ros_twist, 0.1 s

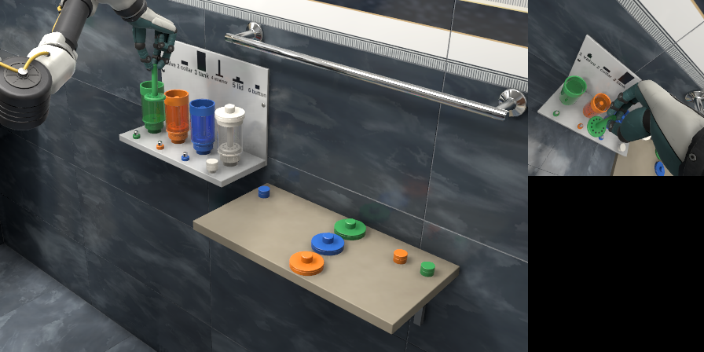R 477 -477 269, 0 0 -100, 96 -26 0, 4, tips 15 36 123, 24 55 125, 6 55 125, -10 43 56, -22 42 51. Base. Camera -731 -1339 760, 80 39 -46, 45 -89 2

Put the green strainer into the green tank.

twist: {linear: {x: 0.017, y: 0.013, z: 0.005}, angular: {x: 0.00, y: 0.00, z: 0.00}}
gripper: {position: 0.000}
thumb: {thumb_x: 0.000, thumb_y: 0.000, thumb_z: 0.000}
index: {index_x: 0.000, index_y: 0.000, index_z: 0.000}
middle: {middle_x: 0.000, middle_y: 0.000, middle_z: 0.000}
ring: {ring_x: 0.000, ring_y: 0.000, ring_z: 0.000}
little: {little_x: 0.000, little_y: 0.000, little_z: 0.000}
cmd_vel: {linear: {x: 0.000, y: 0.000}, angular: {z: 0.00}}
